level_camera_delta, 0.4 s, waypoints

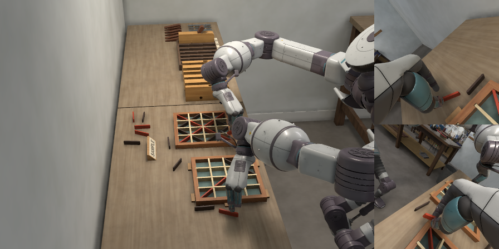R 174 1031 1512, 6 100 -5, 38 -7 -92, 0, tips 21 47 153, 25 68 155, 9 55 84. L 139 1053 1100, -1 100 -8, 22 8 97, 5, tips 22 -40 153, 24 -76 155, 9 -54 92. Base. Camera 1109, -1 55 83, 100 2 0

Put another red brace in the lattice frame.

R522511404499477498500t501506498i501494498m500499501 L500500500t500500500i500500499m500500500 B500500500
